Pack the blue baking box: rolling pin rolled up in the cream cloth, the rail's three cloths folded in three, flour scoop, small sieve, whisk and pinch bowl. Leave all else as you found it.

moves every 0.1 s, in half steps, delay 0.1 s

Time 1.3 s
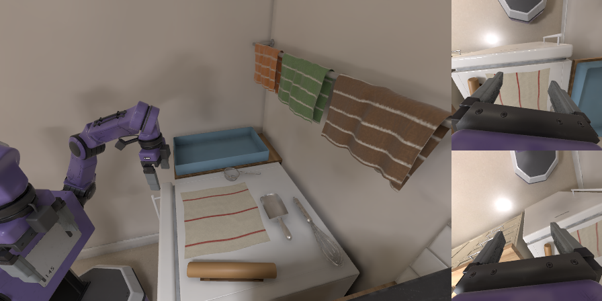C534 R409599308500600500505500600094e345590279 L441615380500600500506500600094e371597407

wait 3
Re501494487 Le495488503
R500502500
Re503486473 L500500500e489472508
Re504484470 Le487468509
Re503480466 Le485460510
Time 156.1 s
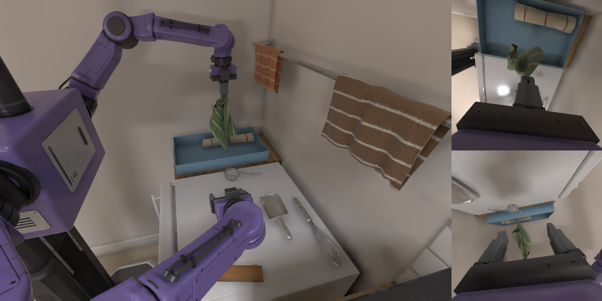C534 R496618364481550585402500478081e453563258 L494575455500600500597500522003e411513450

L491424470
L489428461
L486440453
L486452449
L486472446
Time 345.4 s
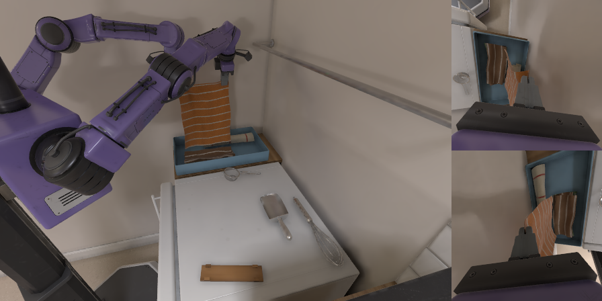C534 R494569485490590543520544412002e462535388 L446569474492594533480466592002e369514433

hold
hold
hold
hold
hold
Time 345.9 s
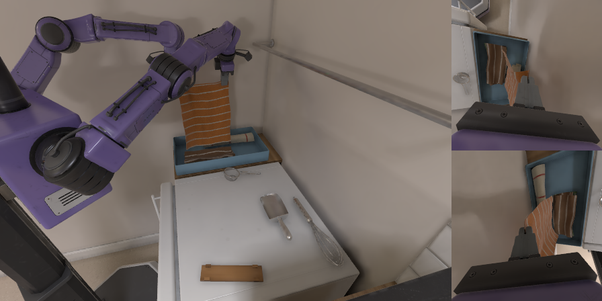C534 R494569485490590543520544412002e462535388 L446569474492594533480466592002e369514433

hold
hold
hold
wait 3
R500522497 L500522497
R501544492 L500544493
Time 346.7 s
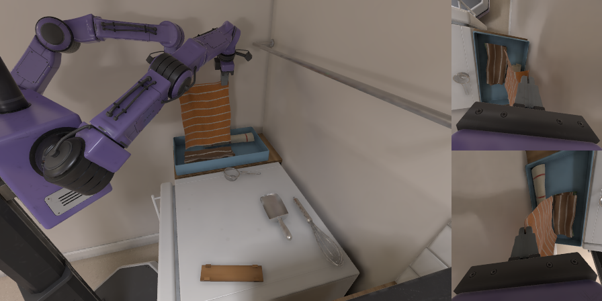C534 R494569485490590543520544412002e462535388 L446569474492594533480466592002e369514433

R504550482 L503552483
R506544471 L506544471
R510532456 L509532457e504502495
R511528446 L511528446e503504500
R511530439 L513530439e503508510
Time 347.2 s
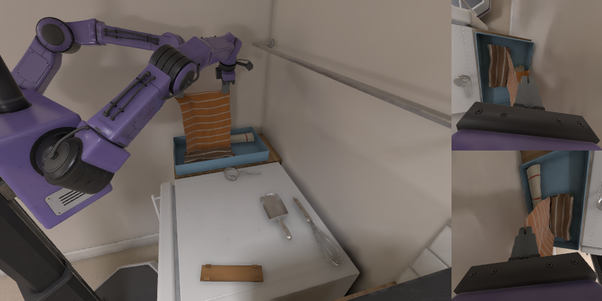C534 R496578480490590543520544412002e465529381 L447578469492594534480465592002e370514432

R512536438 L515536438e507510510
R514544436 L514544436e510514510
R515552435 L514552436e515518507
R514556436 L514556436e516522508
R514558436 L514558436e520524508
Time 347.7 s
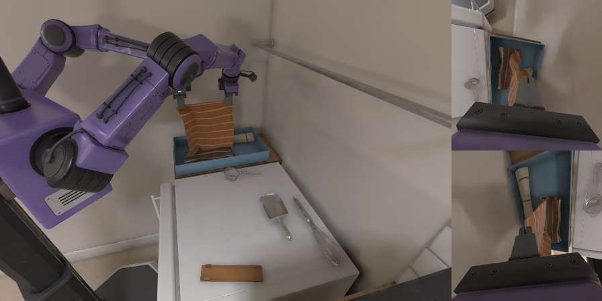C534 R498586468490590543520544412002e470522369 L450586457492594534480465592002e372516433

R512560438 L515562438e523530511
R512564440 L514566441e526534509
R513570442 L513570442e527538510
R511570446 L511568446e526538506
R508550460 L508550460
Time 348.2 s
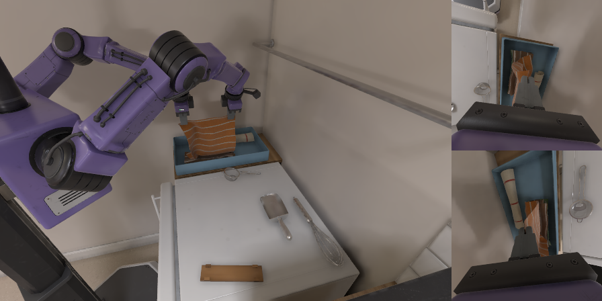C534 R501599456490590543520544412002e475521360 L452599445492594534480466592002e376522435

R504528478
hold
hold
hold
hold
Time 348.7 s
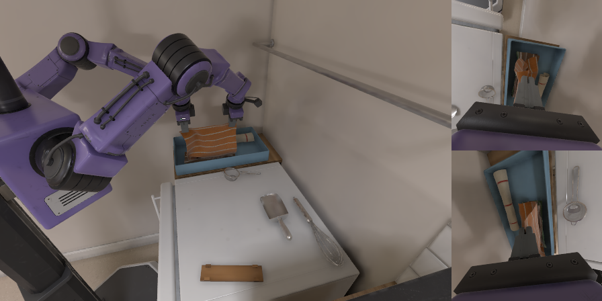C534 R502604452490590543520544412002e477522357 L453604441492594533480466592002e379526435

hold
hold
R499498498
L497498500
hold
hold
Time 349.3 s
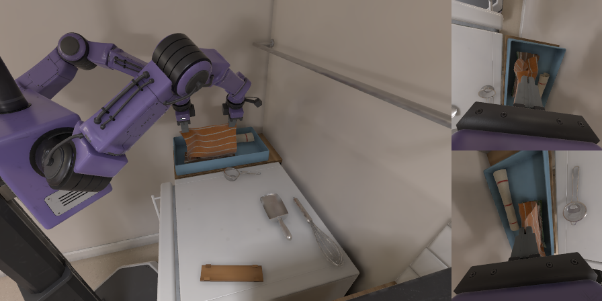C534 R502604452490590543520544412002e477522357 L453604441492594533480466592002e379526435

hold
L500500500
R498502501 L500502503500498500500
R495518511 L495516511499496506500e508520514
R493536522 L493532522497496510500e513538525
R493550535 L491544533496494515500e516548526
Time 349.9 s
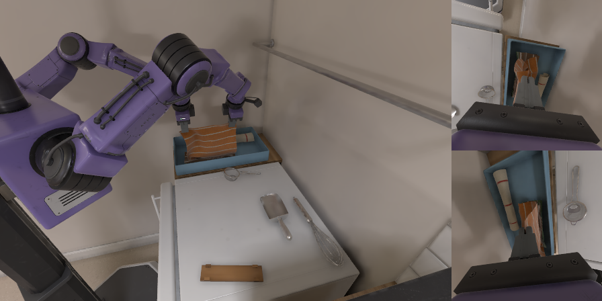C534 R502604452490590543520544412002e477522357 L453604441492594533479466592002e379526435

R494554543 L488550542496494515500e516548523
R489552554 L487548554498494514500e511542522
R485546562 L483544563e502534528
R480542575 L480540575499498506500e495530535
R479540588 L478540589499498506500e489532540
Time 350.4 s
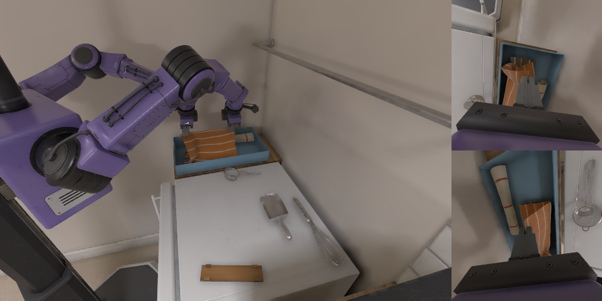C534 R500614461490590543520544412002e477529367 L451613449482593531479466592002e381535441

R477538599 L476540598
R477538602 L477540602499498506500
R476538598 L478538597
R478538587 L479538588501498504500
R481538570 L482538569501498504500
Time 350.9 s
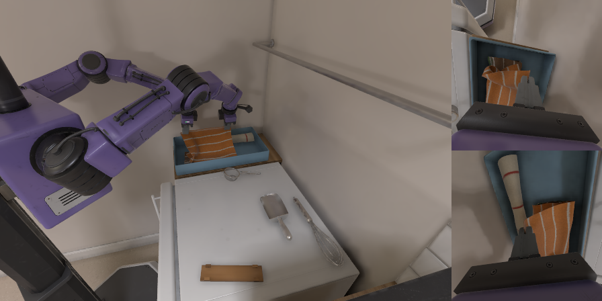C534 R496622479490590542520543412002e472542383 L447621468478593529479466592002e379542448

R486538549 L486538549
R492528530 L492528527500498503500
hold
hold
L500500500
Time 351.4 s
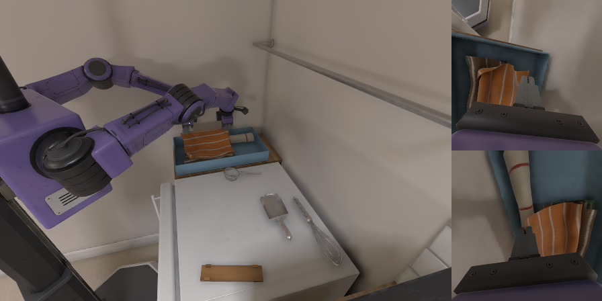C534 R493628489490590543520544412002e466555392 L444627478476593529479466592002e380547451

hold
hold
hold
hold
hold
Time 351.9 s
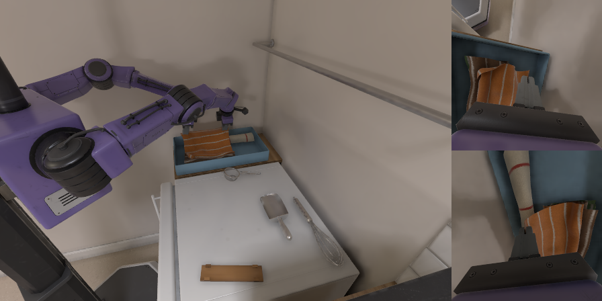C534 R493629489490590543520544412002e466556392 L444627478475593529479466592002e380548451

hold
R501518492 L501520492502502496500
R503536483 L503540483504502495500e501512504
R506548474503498500500 L506554474504502492500
R510548469 L507556468504504492500
R509546464506500501500 L509550464507504490500
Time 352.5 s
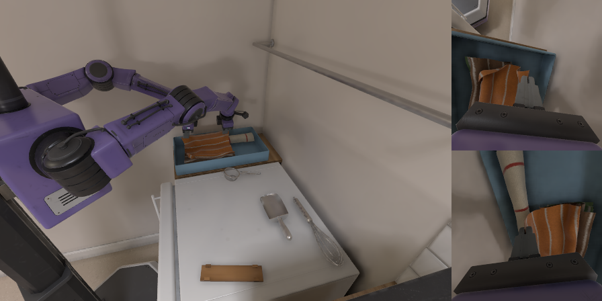C534 R494634487490590543520545413002e468556391 L445633476478593531479465591002e380549451

R508542460506500501500 L508546460510506490500
R508536453506500501500 L509538454512506489500
R510534449506500501500 L510534449512506489500
R512530445506500501500 L512530445512506489500e513500481
R512526445506500501500 L512524445512504489500e511504485
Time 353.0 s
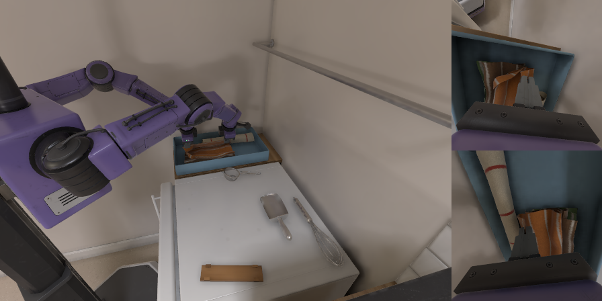C534 R496642478489588547520548414002e474554385 L447642467486591538480460589002e382549448

R509518457 L509516457509504491500e507506493
R504508475 Le503504498
hold
hold
hold
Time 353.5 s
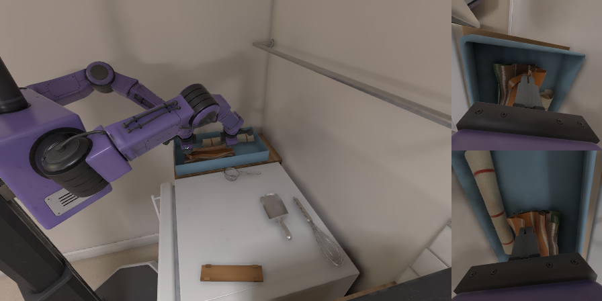C534 R497644472489587549519550415002e478551379 L448644461491590542480456588002e383550447

hold
hold
L500500500500500500510
L500500500500500500507
hold
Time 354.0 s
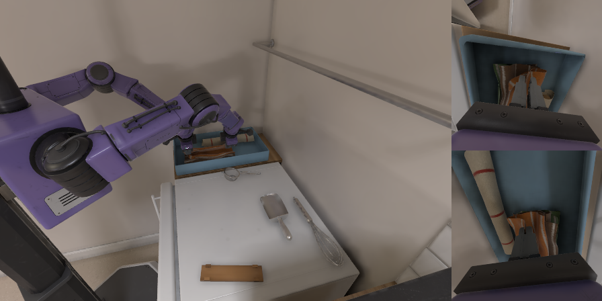C534 R497644472489587548519550415002e478551379 L448645461491590542480457588012e383550447

hold
L500500500500500500506
hold
hold
hold
